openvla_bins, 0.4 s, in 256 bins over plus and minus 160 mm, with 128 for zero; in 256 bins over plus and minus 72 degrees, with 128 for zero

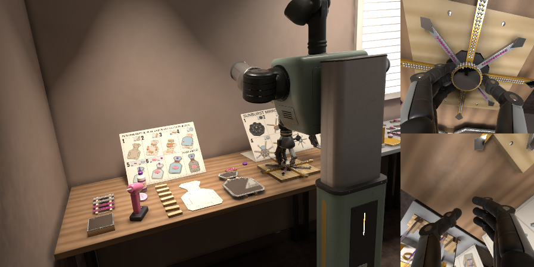R 674 55 1609, 10 97 24, -90 -2 44, 21, tips 0 -20 145, 23 18 146, 0 18 146, -23 19 147. L 453 151 1489, 9 97 24, 40 19 -90, 55, tips 0 36 145, 23 -30 146, 0 -37 146, -23 -28 146. Base. Camera 605, -10 -96 -25

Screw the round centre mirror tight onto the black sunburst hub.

128 128 128 128 128 128 42 128 128 128 128 128 128 128 128 128 128 128 128 128 127 129 120 54 109 155 128 139 127 128 117 129 128 122 128 128 116 129 128 128 128
